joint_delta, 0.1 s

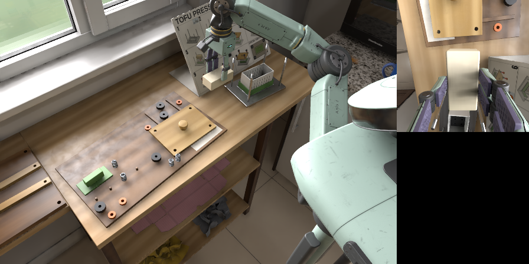R joints 40 112 -68 86 -67 112 -50, 715 66 173, 0 1 -100, 97 25 0, 48. Torso joints 586. Base. Camera -40 484 864, 59 -27 -76, -41 -91 1

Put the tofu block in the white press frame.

R542499506473487520453498 B500500500
